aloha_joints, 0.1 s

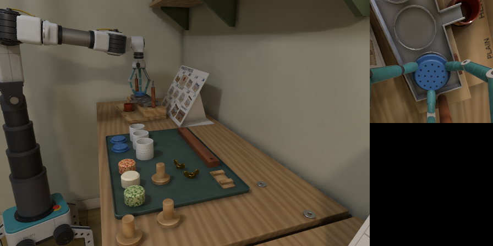R joints 82 14 -85 75 82 -91 -57, 663 -9 108, -1 0 -100, -46 89 0, 51, tips 0 -32 199, 28 16 199, -28 16 199. Torso joints 430. Base. Camera -89 -1382 426, 60 74 -32, 78 -63 1
[1.429, 0.252, -1.492, 1.311, 1.423, -1.581, -1.001, 0.29, 0.000, -0.032, 0.199, 0.028, 0.016, 0.199, -0.028, 0.016, 0.199, 0.430, 0.000, 0.000, 0.000]

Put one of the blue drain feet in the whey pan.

[1.419, 0.253, -1.503, 1.314, 1.406, -1.559, -0.989, 0.21, 0.000, -0.018, 0.196, 0.011, 0.004, 0.194, -0.011, 0.004, 0.194, 0.430, 0.000, 0.000, 0.001]
